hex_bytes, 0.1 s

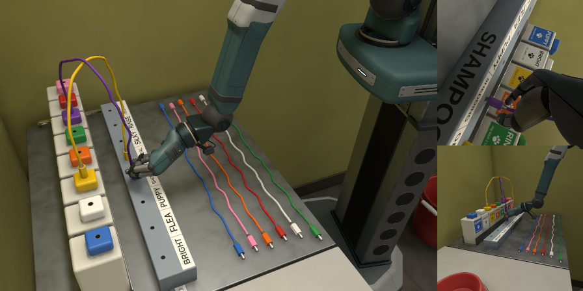R -200 631 684, -87 44 23, -26 0 -97, 10, tips 15 29 124, 16 65 125, 6 43 73. Base. Camera 726, 1 64 77, 100 -1 0

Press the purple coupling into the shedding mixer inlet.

800800800800800800E50800800800800800800800800800800800800
